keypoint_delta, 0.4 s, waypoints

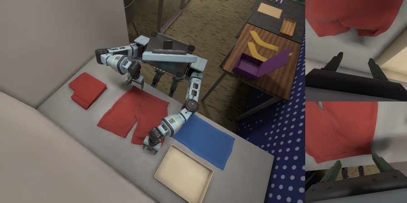R -92 939 586, 0 100 1, -90 -1 44, 93. L 16 1034 102, -17 92 -34, 89 0 -45, 77. Base. Camera 1907, 3 90 43, 100 -4 0

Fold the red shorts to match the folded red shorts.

R500500500 L475500513 B500525500
